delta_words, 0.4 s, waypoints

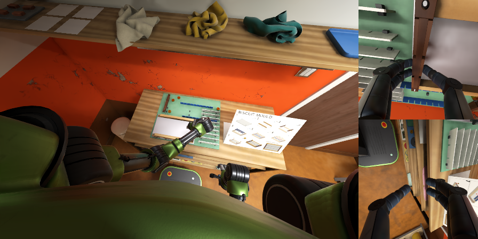R 245 784 51, 7 93 37, 16 -38 91, 31, tips 0 -25 145, 12 24 147, -12 24 147. L 113 871 369, 10 96 24, -98 6 18, 14, tips 0 14 145, 12 -17 146, -12 -17 146. Base. Camera 1743, 0 89 46, 100 0 0

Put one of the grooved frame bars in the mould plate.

R right 0 open 1t500500500i500500500m500500500 L down 3 tipaway 0 close 14t500483493i500516494m500517494 B500500500
